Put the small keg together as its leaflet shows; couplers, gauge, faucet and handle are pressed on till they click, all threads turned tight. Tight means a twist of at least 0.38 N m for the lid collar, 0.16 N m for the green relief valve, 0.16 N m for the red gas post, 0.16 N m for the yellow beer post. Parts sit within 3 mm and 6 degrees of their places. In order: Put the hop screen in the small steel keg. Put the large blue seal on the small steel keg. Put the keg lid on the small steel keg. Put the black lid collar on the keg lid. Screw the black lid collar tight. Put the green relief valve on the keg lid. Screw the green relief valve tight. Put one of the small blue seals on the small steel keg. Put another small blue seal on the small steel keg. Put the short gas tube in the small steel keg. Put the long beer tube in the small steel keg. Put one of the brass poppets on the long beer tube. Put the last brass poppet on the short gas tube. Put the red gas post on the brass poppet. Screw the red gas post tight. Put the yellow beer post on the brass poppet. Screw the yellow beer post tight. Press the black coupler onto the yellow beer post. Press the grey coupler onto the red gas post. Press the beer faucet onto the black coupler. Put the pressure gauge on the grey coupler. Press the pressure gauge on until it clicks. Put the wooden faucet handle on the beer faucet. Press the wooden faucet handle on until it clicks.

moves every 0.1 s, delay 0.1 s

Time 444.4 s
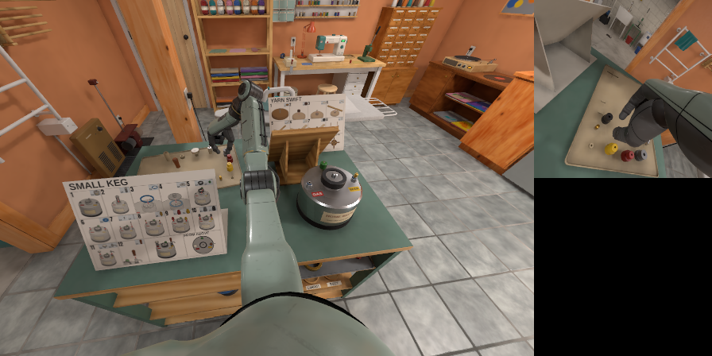C545 R452618408496600500400496494009t520536649i521576650m508552589r487549579e495598339 E521545

R485545493499487500500
R492542497499489500500
R497535499500491500500
R499525499501494500500
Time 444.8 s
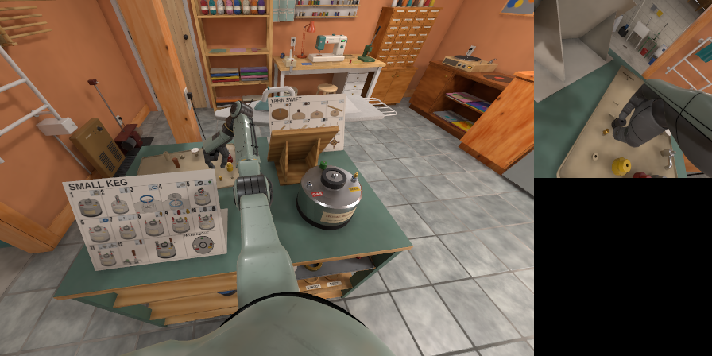C545 R445637406496600498403495476009t520536649i521576650m508552589r487549579e490601337 E521545

R500517500501496500500
R500509500
hold
hold
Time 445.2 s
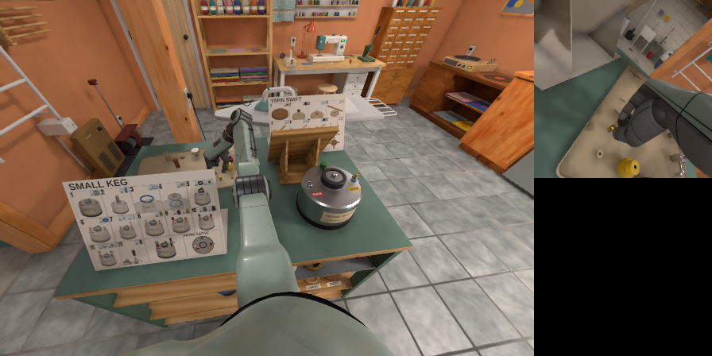C545 R445644406496600499405496470009t520536649i521576650m508552589r487549579e489601337 E521545

hold
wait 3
R500506499
R500512499
R500514500
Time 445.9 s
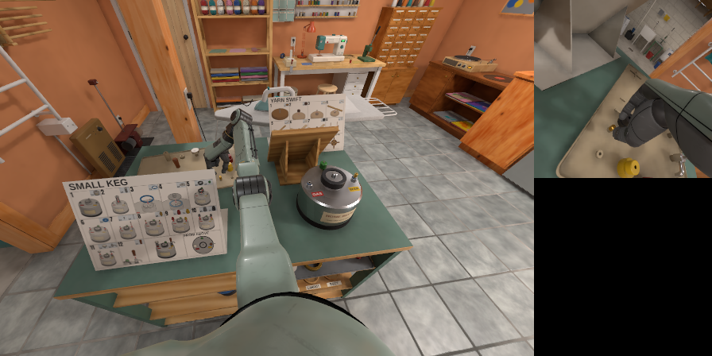C545 R445644405496600499404496471009t520536649i521576650m508552589r487549579e489602336 E521545

R500513500500500501500
R500511500
R501509500500500500500
hold
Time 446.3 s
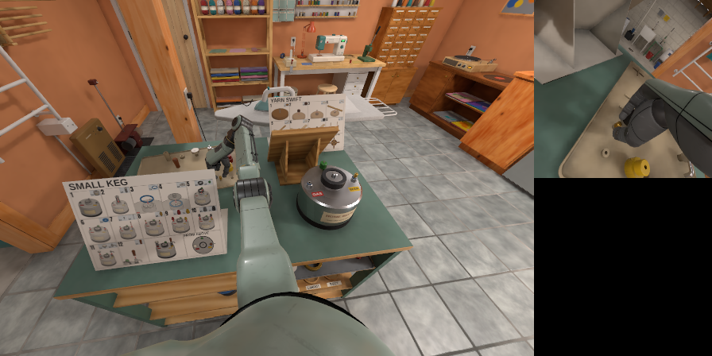C545 R445650405495600499405495471009t520536649i521576650m508552589r487549579e490603336 E521545

hold
hold
hold
Rt499505500i500496500
Rt500506500i501494500
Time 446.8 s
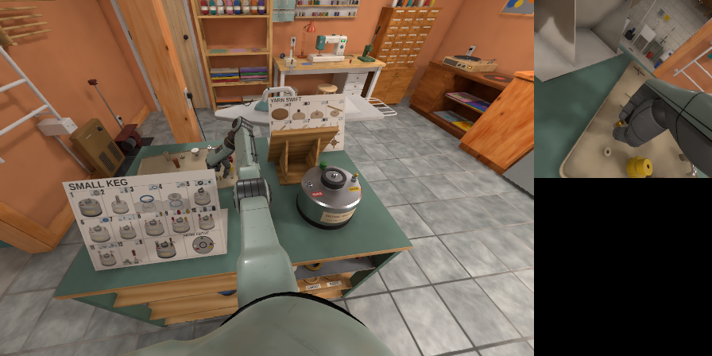C545 R445652405495600499405495471009t520536649i521576650m508552589r487549579e490603336 E521545

Rt500506500i501494500
Rt500506500i501494500
Rt500501500i500497500
Rt500504498i500495498r500500499
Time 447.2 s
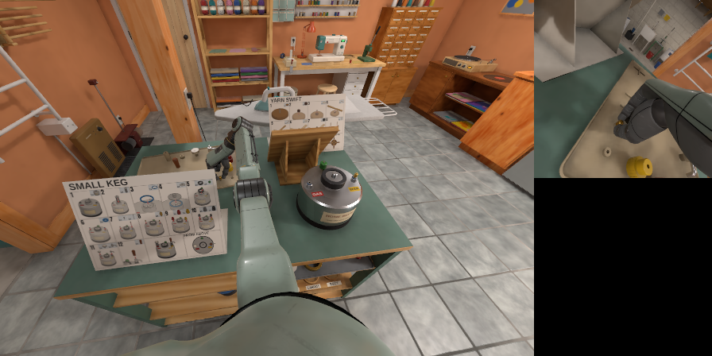C545 R445652405495600499405495471000t520542649i522570651m508552589r487549579e490603336 E521545

Rt501507497i501493497m500500496r500500496
hold
Rt500508498i501493498m500500496r500500496
Rm500500496r500500497
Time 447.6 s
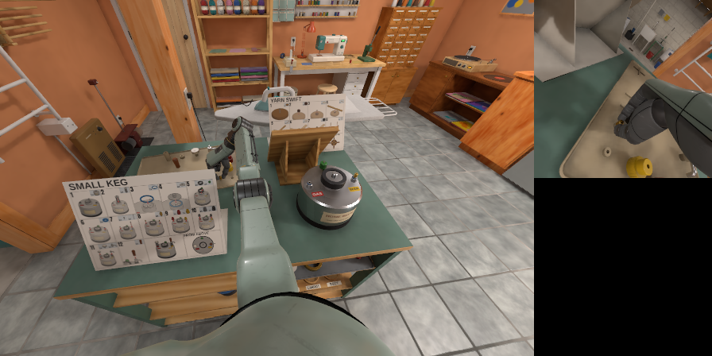C545 R445652405495600499405495471000t520543649i522569650m508553586r487549576e490603336 E521545

Rm500500496r500500497
Rt501507498i501492498m500500496r500501497
hold
R500492500500501500500m500501497r500501498
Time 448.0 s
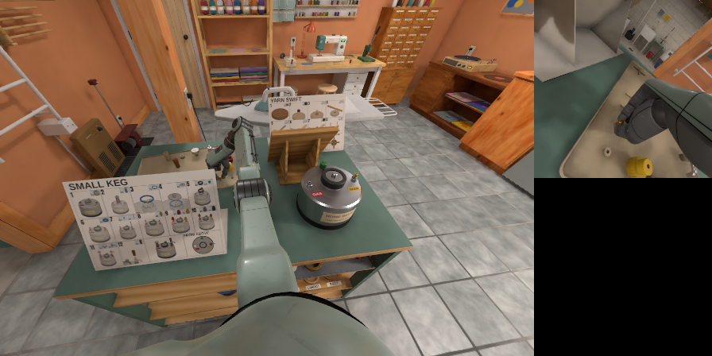C545 R445652405495600499405495471000t519543649i521569650m508553581r487549572e490603336 E521545

R500478500500503500500
R501465501500506500500r500501498
R502457501500509500500
R503453503500512500500
